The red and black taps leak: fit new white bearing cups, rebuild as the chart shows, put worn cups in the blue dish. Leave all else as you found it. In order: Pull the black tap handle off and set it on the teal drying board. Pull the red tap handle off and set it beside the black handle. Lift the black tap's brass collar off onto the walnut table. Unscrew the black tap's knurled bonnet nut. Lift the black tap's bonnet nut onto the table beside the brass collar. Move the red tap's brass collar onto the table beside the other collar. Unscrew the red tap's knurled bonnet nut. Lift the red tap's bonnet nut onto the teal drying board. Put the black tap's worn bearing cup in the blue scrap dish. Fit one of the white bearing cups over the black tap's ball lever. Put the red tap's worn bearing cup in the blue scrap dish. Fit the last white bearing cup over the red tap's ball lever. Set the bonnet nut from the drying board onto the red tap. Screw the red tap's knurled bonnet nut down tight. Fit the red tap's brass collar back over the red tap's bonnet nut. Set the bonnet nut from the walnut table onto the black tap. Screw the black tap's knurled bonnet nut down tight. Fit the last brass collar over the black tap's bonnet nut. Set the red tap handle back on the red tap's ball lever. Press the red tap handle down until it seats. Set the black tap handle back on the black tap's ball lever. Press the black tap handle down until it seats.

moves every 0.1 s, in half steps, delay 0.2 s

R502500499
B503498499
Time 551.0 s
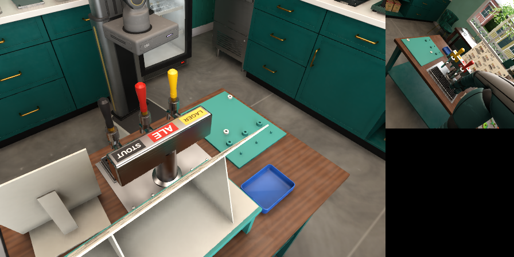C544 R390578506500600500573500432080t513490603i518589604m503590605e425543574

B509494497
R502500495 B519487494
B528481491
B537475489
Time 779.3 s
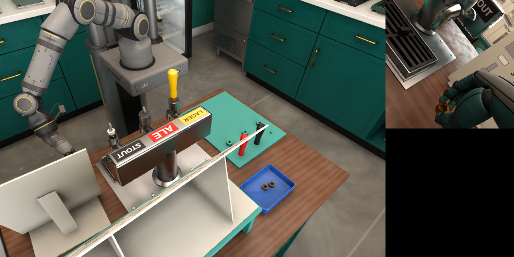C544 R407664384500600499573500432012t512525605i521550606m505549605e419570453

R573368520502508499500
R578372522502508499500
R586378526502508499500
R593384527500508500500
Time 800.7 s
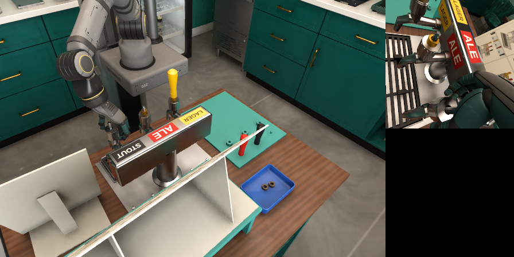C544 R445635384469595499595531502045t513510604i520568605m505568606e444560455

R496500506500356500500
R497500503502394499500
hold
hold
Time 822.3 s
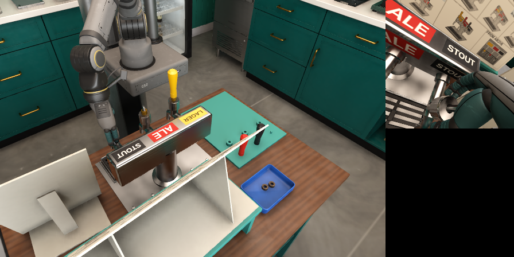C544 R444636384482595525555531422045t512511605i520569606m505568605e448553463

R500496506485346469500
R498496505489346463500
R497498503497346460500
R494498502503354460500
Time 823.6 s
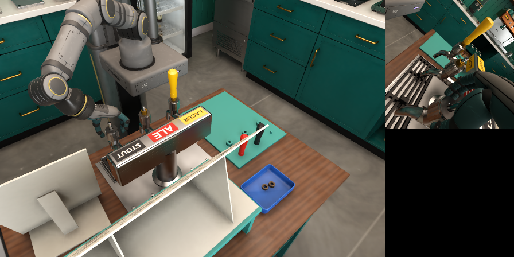C544 R444635385500600500590500544043t512512605i520567606m505567605e433573446

R502498499500512500500t500505500i500495500m500495500
R502498499500528500500t500501500i500494500m500495500e505478513
R502498499500546500500t500499500i500494500m500495500
R502500499501574502500i500493500m500495500
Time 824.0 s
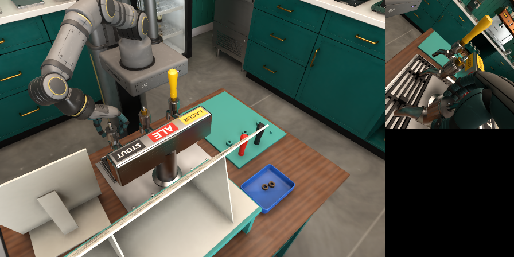C544 R445635384500600500593500536033t512515605i520561606m505560605e433571446

R500500500500598500500i500493500m500494500
R497498499500614500500i500498500m500494500
R497498499500622500500t501505499i500497499m500498499
R497498497500626500500t501512498i499495498m500496498
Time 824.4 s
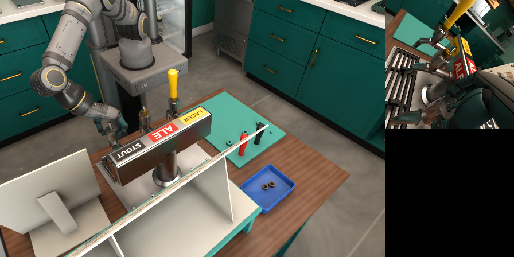C544 R445635384500600500600500494031t512512605i520556606m506557606e434562454

R497500499500628500500t502518496i499492497m499493496
R496498500498628501500t502518496i499491497m499491496
R496498500498620501500t502518496m499490496
R496496502498588501500t502517497i499491498
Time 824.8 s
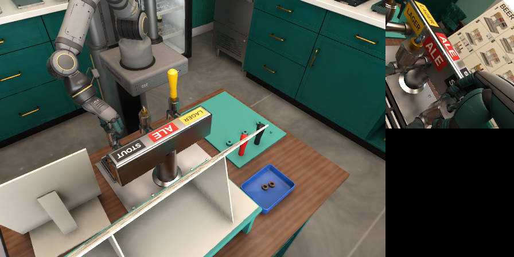C544 R445636384500600501567500426028t512516604i520556605m505557605e439552466

hold
Ri498490498
R498498501500506500500
hold
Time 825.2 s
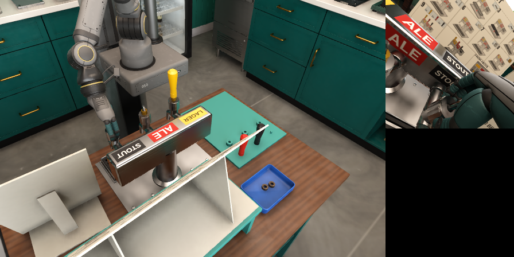C544 R445635384500600500542500409028t512517604i521557606m505558606e442548472

hold
R498498501501500502500t502519495i498487496m500487495
R498498501501502502500t503529490i498482493m499482492
R498498501501504502500t503532489i497481493m499481492
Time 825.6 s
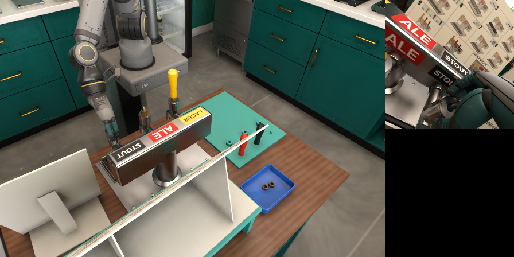C544 R445635384501600500541500409028t512516604i520557606m505558606e443548472

R498498501500508500500i497481493
R498498501500518500500
R498498501500532500500
R498498501501542502500t503532488
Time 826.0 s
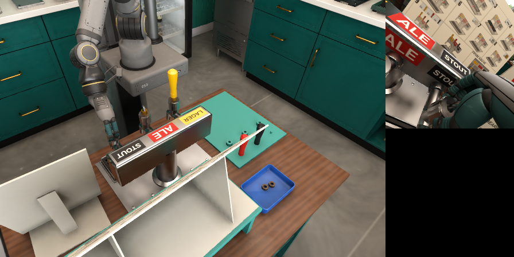C544 R445636384501600500536500407027t512517604i520556606m504557605e443548473

R496498502501548502500
R496498502501548502500
R496498502500550500500
R498498501500550500500
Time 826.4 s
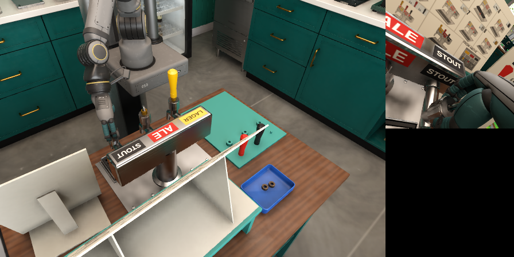C544 R445636384500600500513500401027t512517604i520556606m504558606e447547475

R498498501500550500500
R496498502501550502500
R496498502501550502500
R496498502501550502500t506531489m500480491
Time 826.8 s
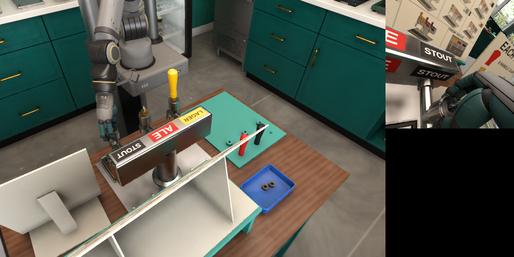C544 R445636384501600500485500401027t510518604i520556606m504558606e454547476

R496498502502550504500
R496498502502542504500
R496498502502532504500
R497498503501524502500t510531489
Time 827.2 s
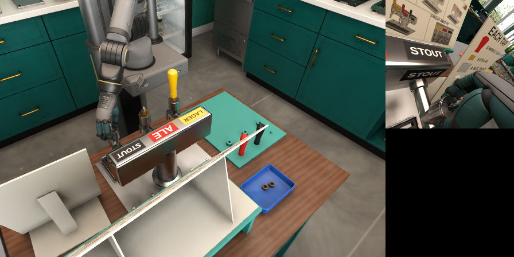C544 R445636384501600500458500409026t507518604i521555606m505559606e465550476

R495498504501520502500
R495498504501518502500t512531489m499479490
R497498503503518503500
R497498503503518503500
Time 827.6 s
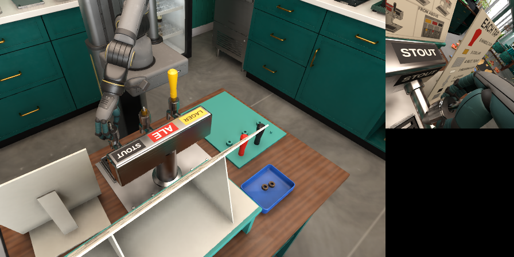C544 R445636384501600499450500413026t507518604i521555606m506559606e470552476

R497498503503518501500t513531489i496481493
R497498503501518502500
R497498503503518501500
R497498503503518501500t514532488
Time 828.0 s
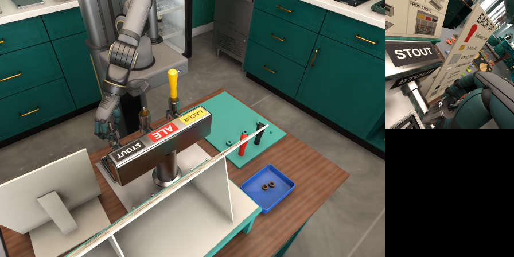C544 R444636383501600499441500419026t508518604i521555606m506558606e474554475

R497498503503518501500
R498498501500498500500
hold
Rt516532488
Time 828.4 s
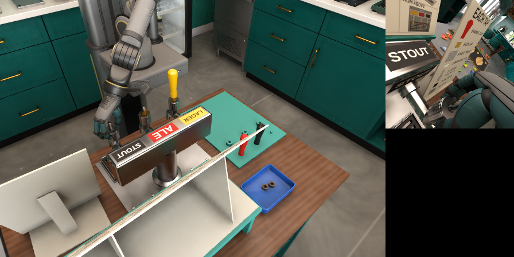C544 R444636383501600499437500422026t507518604i521555605m506559606e476555475

hold
hold
Rt513525492i497486495m499484493
R499498503501500502500t504509499i499495499m500494498
Rt500499500i500501500m500501500
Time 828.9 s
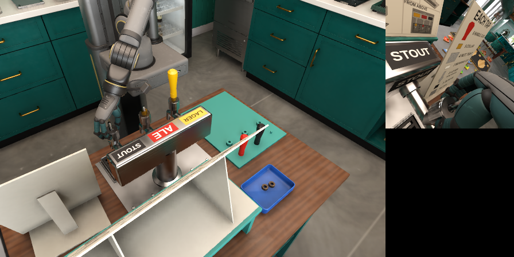C544 R444636383502600498440500420027t508517604i521555606m506559606e474554475

Rt500499500m500501500
Rt500498500i499502500m500501500
R500500500t500498500i499502500m500501500
Rt501495499i499506499m500505499
Rt503494500i499511499m499510499
Rt504496500i499511499m499507499
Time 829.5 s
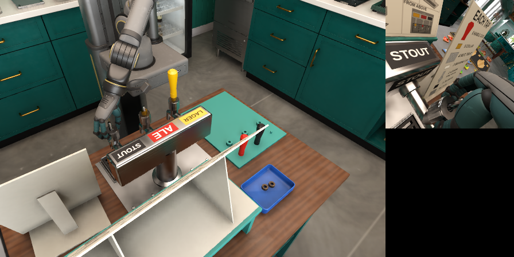C544 R444635384501600498440500420035t508514604i521560606m506562606e475554475

R500496500t503499501i499505500m499503500
R500484500t502501500m500499500
R500466500500502500500i500498500
R499448498t501501500m500499500
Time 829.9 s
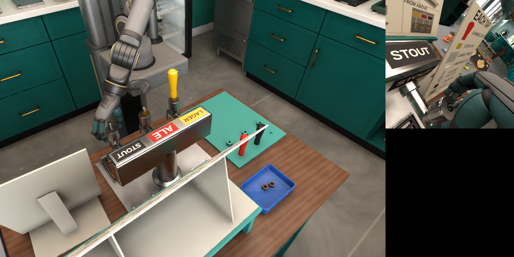C544 R444635384501600499440500420046t511510604i520569605m505569605e475554476

R499434498
R497434499
R493442503
R474466511502498499500
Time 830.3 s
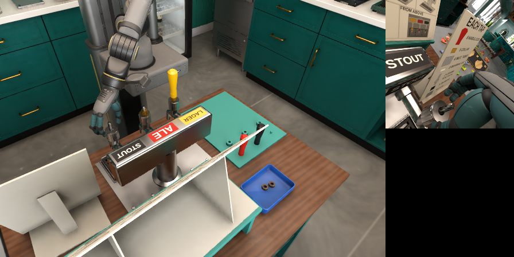C544 R444627384501600499439500420044t512511604i520567605m505568605e473552479

R449492518502496499500
R424526520503492501500
R406556519501488502500
R398580509501486502500
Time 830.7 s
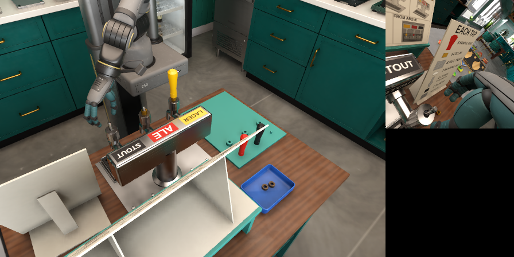C544 R440622386501600499440500420044t512511604i520567605m505568605e468549481

R396594499501484502500
R402604486501484502500
R408610475500484500500
R417614465500484500500
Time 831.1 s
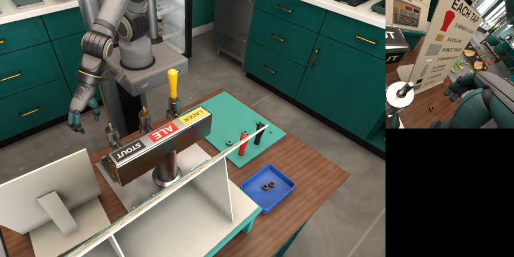C544 R424635387500600500447500415043t512511604i520567605m505567605e459550472

R423616458498484501500
R430618451498484501500
R438620448498484501500
R448618446499486498500
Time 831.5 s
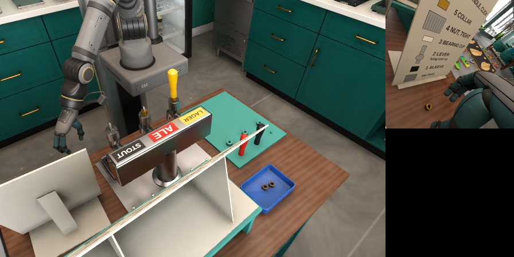C544 R409655381499600501456500410043t512511604i520567605m505567605e444557459

R457614448499488498500
R471602460
R482590473
R494570485498498501500
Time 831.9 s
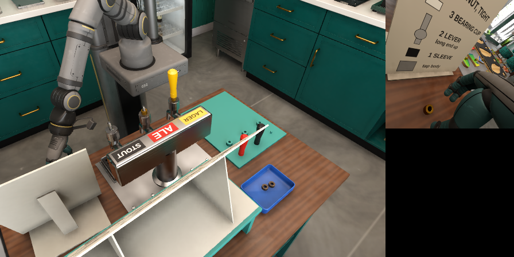C544 R402671374499600501462501408043t512511604i520567605m505567605e430570448

R499552492
R500532496
hold
R500506500
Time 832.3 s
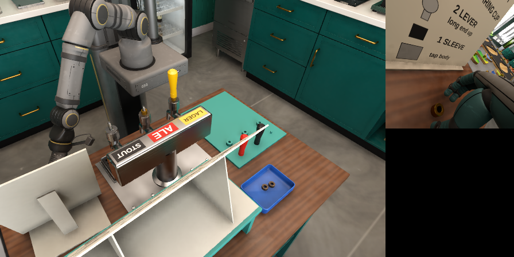C544 R400682371499600501463501407043t512511604i520567605m505567605e427577445

hold
hold
Rt500505500i500495500m500495500
R502500499
